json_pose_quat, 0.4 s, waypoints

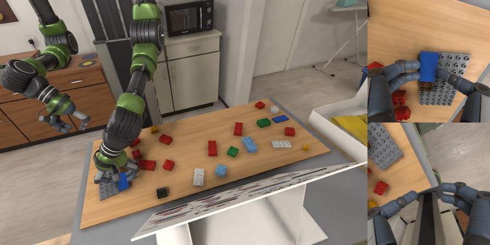R 391 -145 122, 0 0 -100, -19 -98 0, 40, tips 0 -29 130, 12 28 131, -12 28 131. L 576 22 25, 0 -2 -100, 27 -96 2, 28, tips 0 23 128, 12 -23 130, -12 -23 130. Camera 941 231 547, -76 4 -64, 13 99 -9
{"right": {"position": [0.391, -0.145, 0.122], "rotation": [0.001, -0.996, 0.094, 0.000], "gripper": 0.040, "thumb": [0.000, -0.029, 0.130], "index": [0.012, 0.028, 0.131], "middle": [-0.012, 0.028, 0.131]}, "left": {"position": [0.576, 0.022, 0.025], "rotation": [0.010, 0.991, 0.135, 0.001], "gripper": 0.028, "thumb": [0.000, 0.023, 0.128], "index": [0.012, -0.023, 0.130], "middle": [-0.012, -0.023, 0.130]}}

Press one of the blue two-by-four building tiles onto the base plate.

{"left": {"position": [0.576, 0.022, 0.029], "rotation": [0.001, 0.991, 0.136, 0.000], "gripper": 0.016, "thumb": [0.000, 0.016, 0.129], "index": [0.012, -0.015, 0.131], "middle": [-0.012, -0.015, 0.131]}}
